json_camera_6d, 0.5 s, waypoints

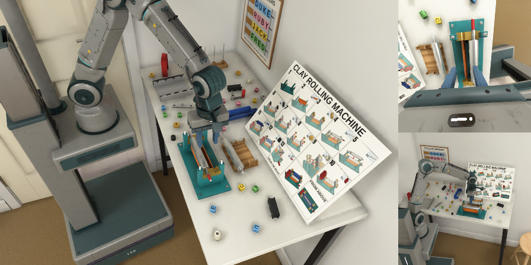R 26 27 917, 0 70 72, -95 23 -22, 39. Camera 796, 0 -70 -72
{"arm": {"position": [0.026, 0.027, 0.917], "rotation": [0.322, 0.678, -0.661, -0.947, 0.233, -0.223], "gripper": 0.039}}

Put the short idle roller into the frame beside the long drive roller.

{"arm": {"position": [0.113, 0.030, 0.963], "rotation": [0.324, 0.678, -0.660, -0.946, 0.233, -0.225], "gripper": 0.039}}
